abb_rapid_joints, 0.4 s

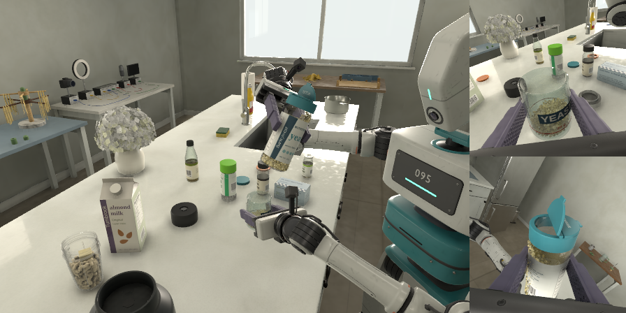R joints 85 35 -35 91 -71 69 -41, 510 -40 453, 27 94 -23, 89 -15 43, 62. L joints 69 15 -62 79 -75 47 -41, 538 -165 170, 8 -94 -34, -100 -9 1, 70. Torso joints 373. Base. Camera 818 551 686, -26 -87 -41, -96 30 -1
T_ROB_R: MoveAbsJ [85.0,35.4,-34.6,91.0,-71.0,68.9,-41.2], vmax, fine, tool0;
T_ROB_R: g_MoveTo 62.2;
T_ROB_L: MoveAbsJ [68.8,15.1,-62.0,79.0,-74.9,46.6,-41.1], vmax, fine, tool0;
T_ROB_L: g_MoveTo 70.1;
Set_torso [373.2];
Set_base [0.0,0.0,0.0];

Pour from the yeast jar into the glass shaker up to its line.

T_ROB_R: MoveAbsJ [81.0,41.8,-33.8,98.8,-62.7,73.6,-27.4], vmax, fine, tool0;
T_ROB_R: g_MoveTo 52.8;
T_ROB_L: MoveAbsJ [63.6,3.8,-62.3,62.1,-73.3,45.9,-56.4], vmax, fine, tool0;
T_ROB_L: g_MoveTo 61.9;
Set_base [-0.2,0.0,0.0];
